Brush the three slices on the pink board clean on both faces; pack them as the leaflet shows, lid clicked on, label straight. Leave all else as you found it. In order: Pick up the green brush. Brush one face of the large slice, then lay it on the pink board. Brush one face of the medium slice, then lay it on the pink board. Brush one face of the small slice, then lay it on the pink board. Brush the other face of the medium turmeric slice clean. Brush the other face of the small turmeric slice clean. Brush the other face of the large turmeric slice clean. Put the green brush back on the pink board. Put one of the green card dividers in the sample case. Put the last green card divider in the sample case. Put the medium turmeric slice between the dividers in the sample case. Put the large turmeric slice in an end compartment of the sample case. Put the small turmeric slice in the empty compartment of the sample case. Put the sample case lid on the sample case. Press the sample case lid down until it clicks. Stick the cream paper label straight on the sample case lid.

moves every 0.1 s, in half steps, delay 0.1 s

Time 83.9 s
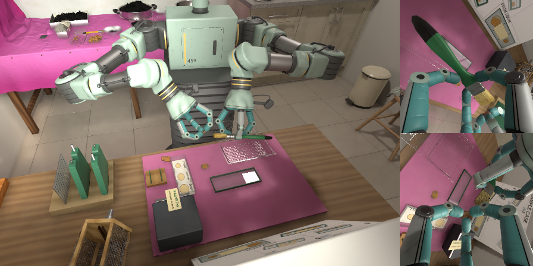C542 R503628393559576474527451417014t500485632i513507632m487507632e401600421 L532629388495586450502450414030t500525632i517489631m479488632e602587435

R500568542520502544500 L565514502500488500500
R500570542520502544500 L539506502
R497572542520504544500e570490469
R499572540520504544500 L503498501499498498500
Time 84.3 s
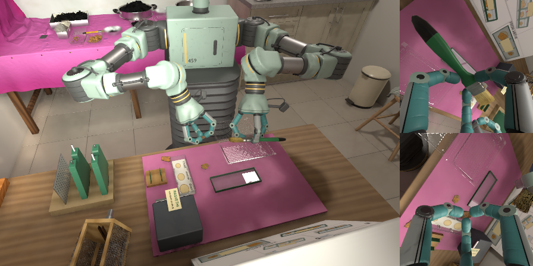C542 R502641400537592484537470412014t500485632i513507632m487507632e411596416 L541631388498586450507450414030t500525632i517489631m479488632e608588439

R499574540520504544500
R500576542520502544500
R499578540521502541500
R499576533517502534500
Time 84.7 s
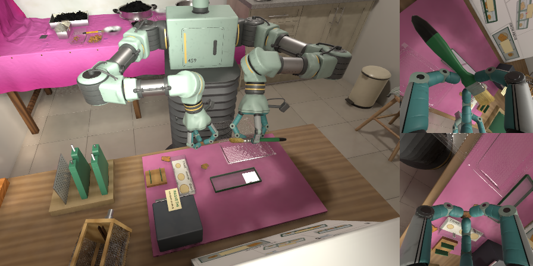C542 R501655407511599495540491409014t500485632i513507632m487507632e425596411 L541631388499586449507449414030t500525632i517489631m479488632e608588438

R500570523510502524500
R499556514506500513500
R500538507
R499520503
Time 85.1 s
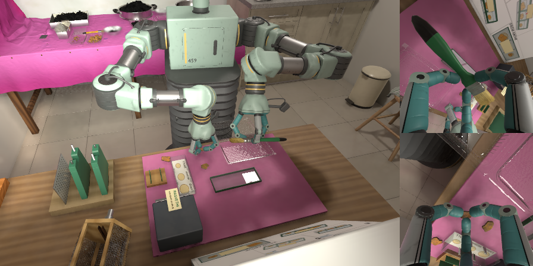C542 R501666411500600500541500409014t500485632i513507632m487507632e432599410 L541631388499586449507450414030t500525632i517489631m479488632e608588438

Ri496499497m503497498
R498500501
hold
L499498503
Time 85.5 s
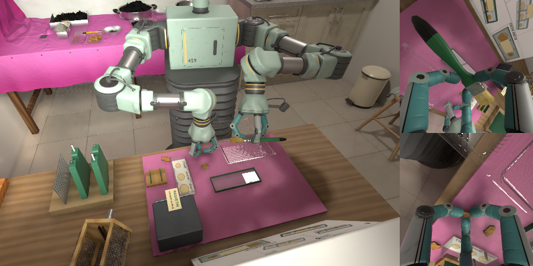C542 R501667410500600500541500409013t500485632i513507631m487506632e432600410 L541631388499586449507449414030t500525632i517489631m479488632e608588438

hold
hold
R498496501
L497498502
hold
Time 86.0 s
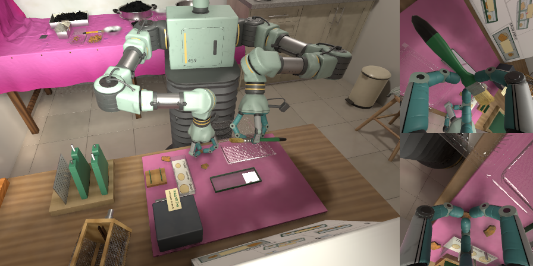C542 R501667410500600500541500409013t500485632i512508631m487506632e431600410 L541631388499586449507449414030t500525632i517489631m479488632e608588438

R498498501
Ri498498499m504498498
hold
hold
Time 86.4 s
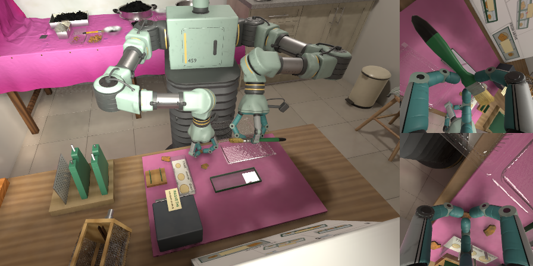C542 R501667410500600500541500409013t500485632i513507631m487506632e431600410 L540631388499586449507450414030t500525632i517489631m479488632e607588438

Rt500501499i499499499m502499499 L496500509507494503500
Rt500501500i499500500m499500500 L492504514515486505500
Rt500498500i501501500m498501500 L488508522523478507500
R498492501t500497500i502502500m497501500 L485510526528474507500
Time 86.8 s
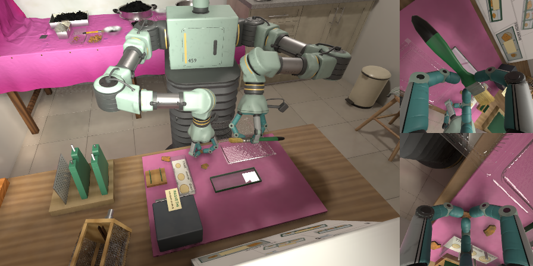C542 R501667410500600500541500409014t500485632i513508632m486507632e431600410 L540632390500590455514456411030t500525632i517489631m479488632e606588437

R498474501t500495500i504502500m496502500 L483512529530470507500
R496448500497500499500t500495500i504502500m496503500 L484512531532468506500
R478422490488500496500i504502500e469454503 L483512529531466504500
R456406478476500491500i503501501e441444511 L485512528532468502500
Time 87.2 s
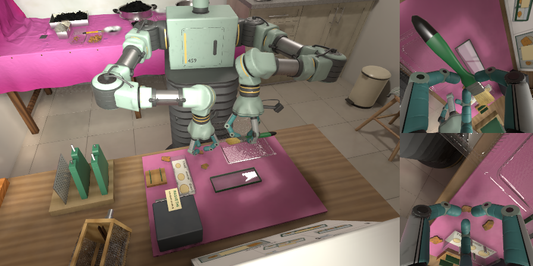C542 R500661410500600498541498409024t500480632i517510632m482509632e430595410 L537635395503596473533474409030t500525632i517489631m479488632e601589434

R437402466465500489500t500499501i502501501e417440521 L483512529531468500500
R426406461459500487500m499501501e406442530 L483514529531468500500
R423412458457500487500e401454538 L483514529529466498500
R423414458457500487500e401460545 L485514528531466497500
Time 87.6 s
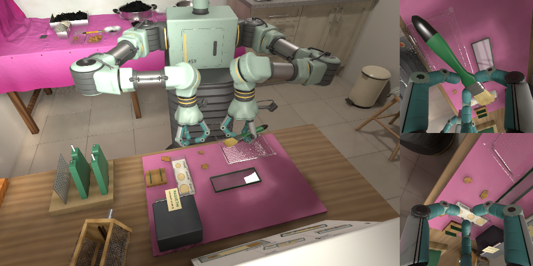C542 R489644402508597476540475412027t500479633i518510632m481510633e414585415 L534638401506600492550490414030t500525632i517489631m479488632e595590431

R424418457458500486500 L485512528530466496500
R424422457458500486500 L486516530529466494500
R424424457458500486500 L486514530530466491500
R427424458458500489500 L486514530529466489500
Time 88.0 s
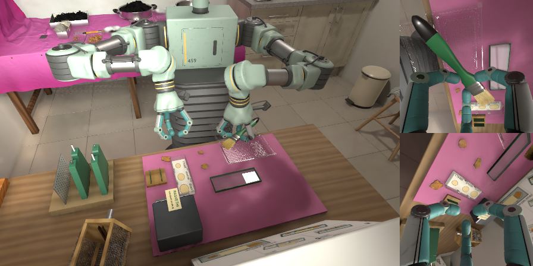C542 R475630393517586452536450421027t500479633i519511632m481510633e396580424 L531641406509599512567503426030t500525632i517489631m479488632e589592428

R436436464463502490500 L485514528529468489500
R450450472471502492500 L485516528528468488500
R472470485482500494500 L487516529529468487500
L487516529528468485500
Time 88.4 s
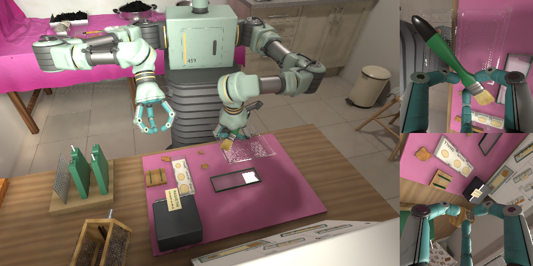C542 R466621387521575437532434432027t500479633i519511632m481510633e384580434 L528644411511594531581510442030t500525632i517489631m479488632e584594426

L487516529527468483500
L487514529524470483500
L490512525523476484500
L492510521518482487500e478502495
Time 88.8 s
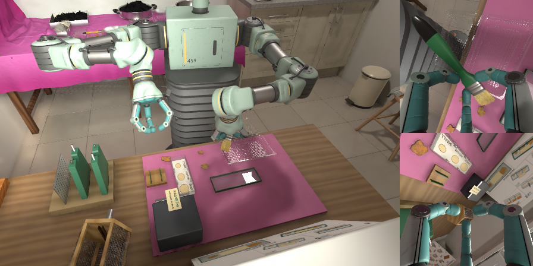C542 R466620387522574436532433433027t500479633i519511632m481510633e384580434 L526647416513587548591509459030t500525632i517489631m479488632e578598425

L494506513512488493500e483498496
Le492496498
hold
hold
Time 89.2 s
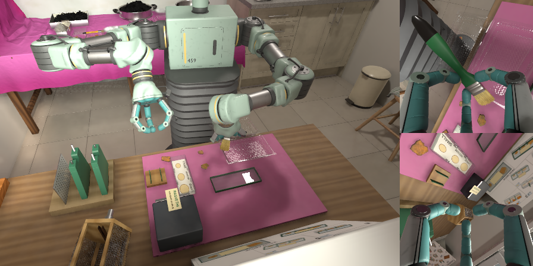C542 R466620387521574436532433433027t500479633i519511632m481510633e384580434 L525647418513583553593508465030t500525632i517489631m479488632e577597424

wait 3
R504496502 L504496502
L507496503
hold
hold
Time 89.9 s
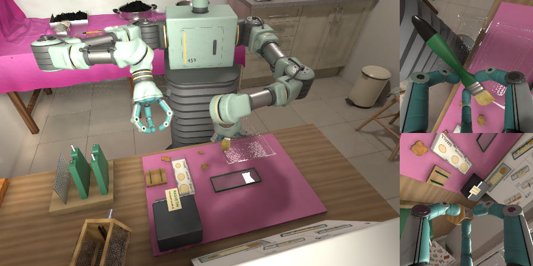C542 R466620387521574437532433433027t500479633i519511632m481510633e384580434 L526647418513584553593508464030t500525632i517489631m479488632e577597424

hold
hold
L478506490
L456514478
L426526464
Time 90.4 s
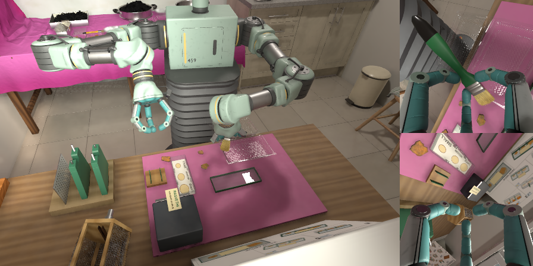C542 R466620387521574436532433433027t500479633i519511632m481510633e384580434 L523648416513583553593508464030t500525632i517489631m479488632e573597424

L414534456
L421538459
L442536470i499503498m503506497
L469530484t500494497i498503498m504507497
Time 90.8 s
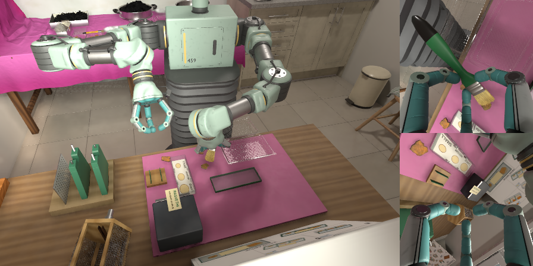C542 R465620387521574437532433433027t500479633i519511632m481510633e384580434 L509655409514583554593508464030t500525632i517489631m479488632e556599422

L488524496i499503498m503506497
L498518501t500495498i500502499m502505498
L502512503
L504506514
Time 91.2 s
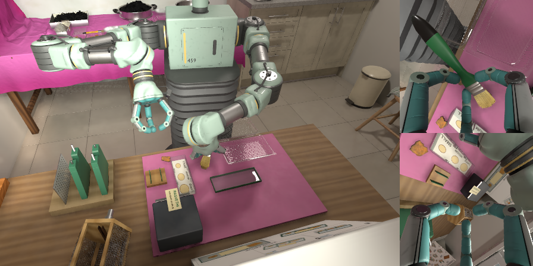C542 R466620387521574436532433433027t500479633i519511632m481510633e384580434 L507659408513583553593508464030t500525632i517489630m479488631e553601422

L508502524
L511498533
L513494532
L508484524
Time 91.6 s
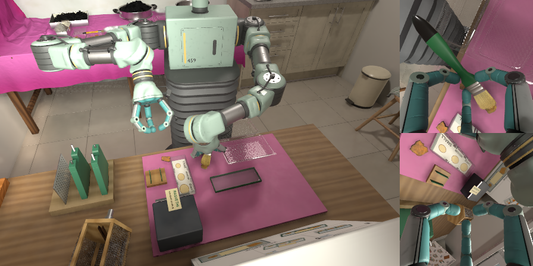C542 R466620387521574437532433433027t500479633i519511632m481510633e384580434 L508659412513584553593508464030t500525632i517489630m479488631e557603422

L504474510
L495476484
L491486466
L491504466
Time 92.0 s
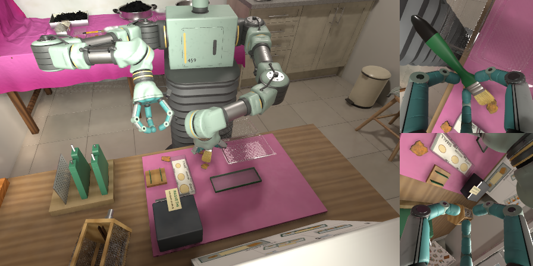C542 R466620387521574436532433433027t500479633i519511632m481510633e384580434 L508656410513584553593508464030t500525632i517489630m479488631e556600422

L495516480
L500518496
L503512505
L508504516
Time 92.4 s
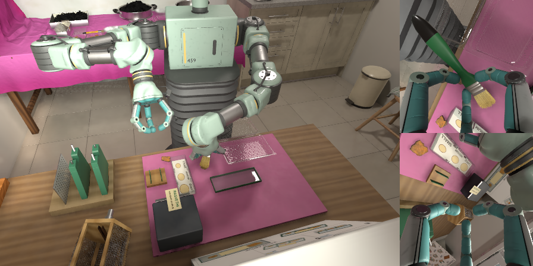C542 R466620387521574437532433433027t500479633i519511632m481510633e384580434 L507659407513584553593508464030t500525632i517489630m479488631e552601422

L509500525
L511498533
L510496531
L508486524
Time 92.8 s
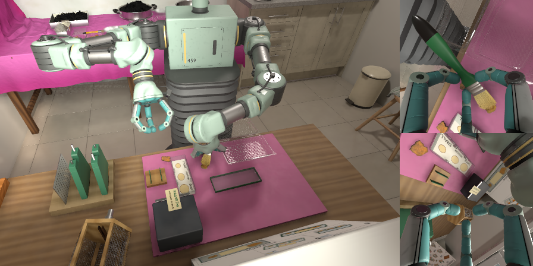C542 R466620387522574437532433433027t500479633i519511632m481510633e384580434 L508659412513584553593508464030t500525632i517489630m479488631e557603422

L504476510
L495476484
L491486466
L491502466
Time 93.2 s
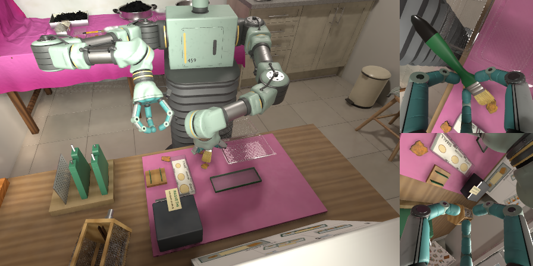C542 R466620387521574436532433433027t500479633i519511632m481510633e384580434 L508656410513584553593508464030t500525632i517489630m479488631e556600422

L496514482
L501516497
L503514505
L507506515
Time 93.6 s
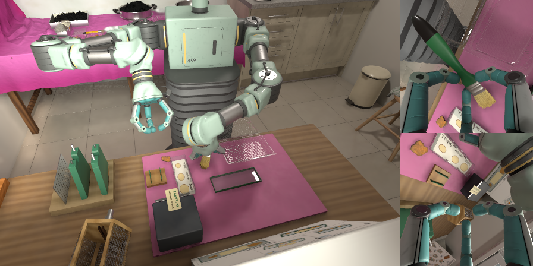C542 R466620387521574437532433433027t500479633i519511632m481510633e384580434 L507659407513583553593508464030t500525632i517489630m479488631e553601422

L509502525
L511498533
L511496533e524518501
L508484524
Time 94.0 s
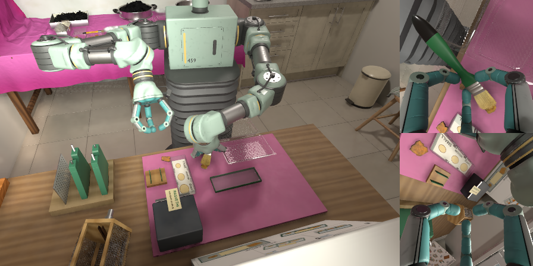C542 R466620387522574437532433433027t500479633i519511632m481510633e384580434 L508659412513584553593508464030t500525632i517489630m479488631e557603422

L504476510
L495474484t500494497i500502500
L490486464
L491502466
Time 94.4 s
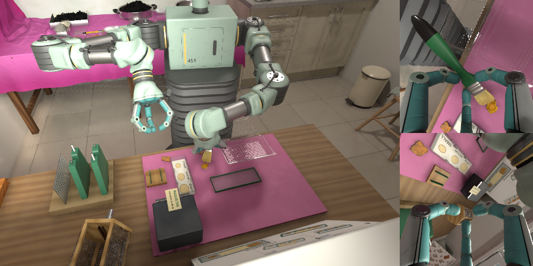C542 R466620387521574436532433433027t500479633i519511632m481510633e384580434 L508656410513584553593508464030t500525632i517489630m479488631e556600422

L496516482
L501518497
L503514505
L507506515
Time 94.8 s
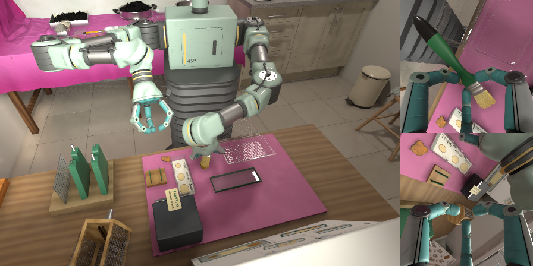C542 R466620387521574437532433433027t500479633i519511632m481510633e384580434 L507659407513583553593508464030t500525632i518489631m479488631e553601422

L509500525
L510498531
L511494533
L508486524
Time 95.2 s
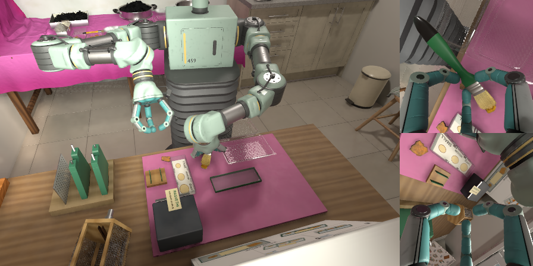C542 R466620387522574436532433433027t500479633i519511632m481510633e384580434 L508659412513584553593508464030t500525632i518489631m479488631e557603422

L504474510
L495476484
L491486466
L491504466
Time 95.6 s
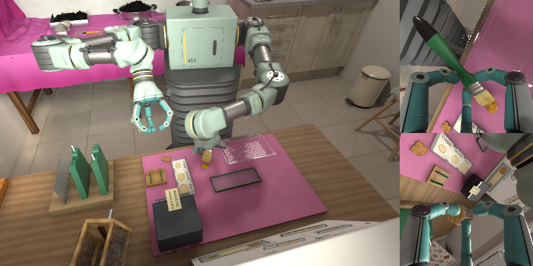C542 R466620387521574436532433433027t500479633i519511632m481510633e384580434 L508656410513584553593508464030t500525632i518489631m479488631e556600422

L496514482
L500516496
L503512505
L505506516
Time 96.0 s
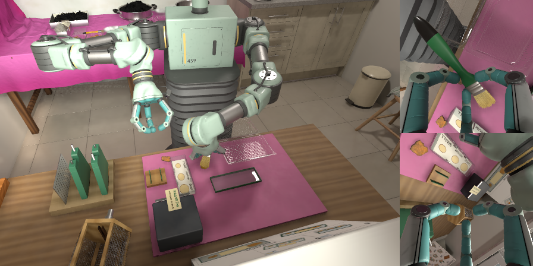C542 R466620387521574437532433433027t500479633i519511632m481510633e384580434 L507659407513584553593508464030t500525632i518489631m479488631e553601422

L509502525
L511500533
L511496533
L508484524
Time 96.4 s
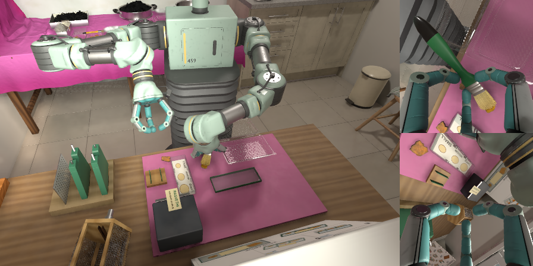C542 R466620387522574437532433433027t500479633i519511632m481510633e384580434 L508659412513584553593508464030t500525632i518489631m479488631e557603422

L506472513
L514460508
L530458510
L553456517
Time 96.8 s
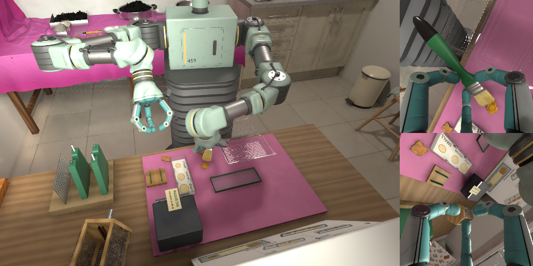C542 R466620387522574437532433433027t500479633i519511632m481510633e384580434 L510654413513584553593508464030t500525632i518489631m479488631e561600422

L569458521
L569464521e565484507
L558474518e552494508
L533484512e529496505
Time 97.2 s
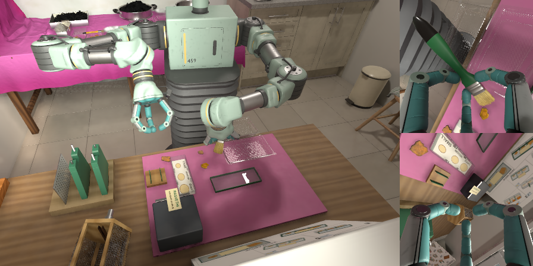C542 R466620387521574437532433433027t500479633i519511632m481510633e384580434 L521648417513584553593508464030t500525632i518489631m479488631e573597423

Le507496500
hold
hold
hold
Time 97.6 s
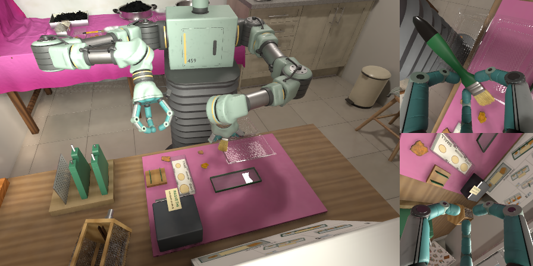C542 R466620387522574437532433433027t500479633i519511632m481510633e384580434 L523647417513584553593508464030t500525632i518489631m479488631e575597424

R492480503500502500500 L502498496497510502500
R477462500501504502500 L501498490494522506500
R457438498499506503500 L499496484491534508500
R444424497499508503500 L497496483489540509500
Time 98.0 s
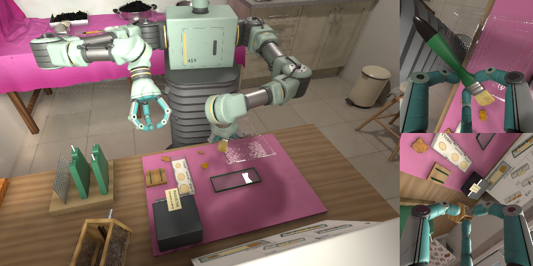C542 R462615386520575436532434432027t500479633i519511632m481510633e382578436 L523647415517585550589509455030t500525632i518489631m479488631e573594423

R440416497498508501500 L497496480487544510500
R441416496498508501500 L498496478489546509500
R451428497499508503500 L500498477491546508500
R463444497 L500498477490546506500
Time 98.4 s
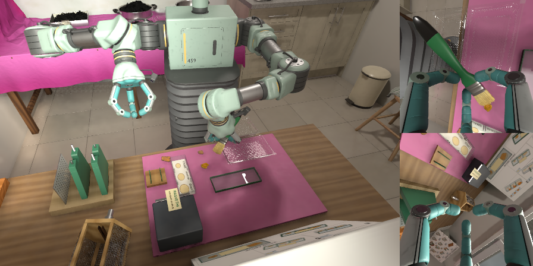C542 R452602385516574435529433431027t500479633i519511632m481510633e377572444 L523647411524589538573510432030t500525632i518489631m479488631e570589423

R478466499 L498498478491546505500
L498496478491548505500
L496496479492548503500
L498496478492548503500
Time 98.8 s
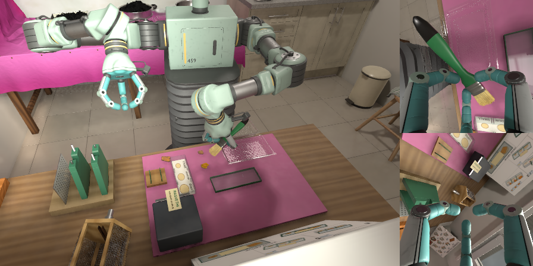C542 R449598385515574435529434431027t500479633i519511632m481510633e376571445 L522647406531592526550508414030t500525632i518489631m479488631e567585422

L498498478493548500500i500503498m502504499
L498498478494548499500
L498498478495548496500
L499498479497548495500
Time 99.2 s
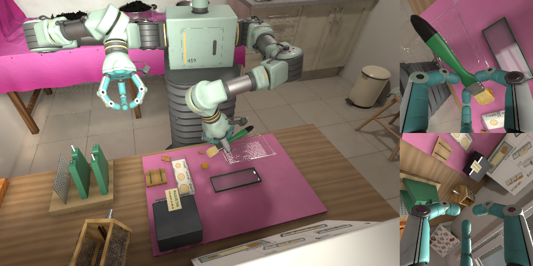C542 R449598385515574435529434431027t500479633i519511632m481510633e376571445 L522648401537592513523504403030t500525632i518489630m479488632e564580422

L499496479497548495500e481488500
L499498479499546494500
L500498477497546492500
L500498477498546489500
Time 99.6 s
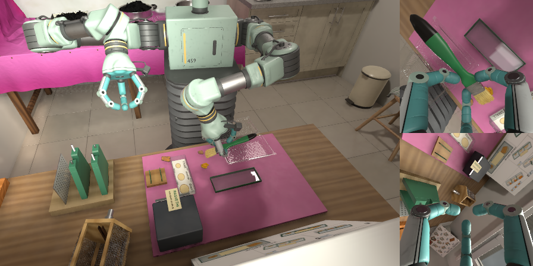C542 R449598385515574435529434431027t500479633i519511632m481510633e376571445 L522648397543591501495503400030t500525632i518489630m479488632e560578422

L498498478498548489500
L499498479500546488500
L498496478499546487500
L499498479501544486500
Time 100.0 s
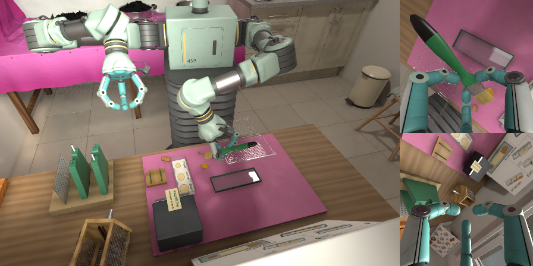C542 R449598385515574435529434431027t500479633i519511632m481510633e376571445 L521648392547587488467504406030t500525632i518489630m479488632e557575423

L498498482499538487500
L501498486500530488500
L500496493500518493500
hold
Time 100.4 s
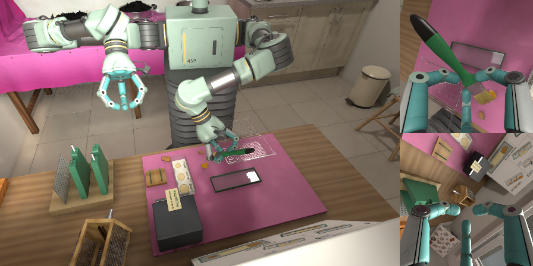C542 R449598385515574435529434431027t500479633i519511632m481510633e376571445 L521647389550584478449508414030t500525632i518489630m479488632e554572423

L503498501500502500500
Li500502500m502505498
hold
Rt500499500
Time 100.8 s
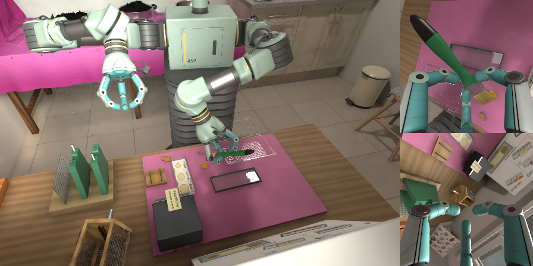C542 R449598385515574435529434431027t500479633i519511632m481510633e376571445 L521648388550584477449508415030t500525632i518489630m479488632e554572423

Rt500493505i506504506m494504505
Rt500478513i522513515m478513514
Rt500456516i538522516m463522516
Rt500453510i545526509m456526509
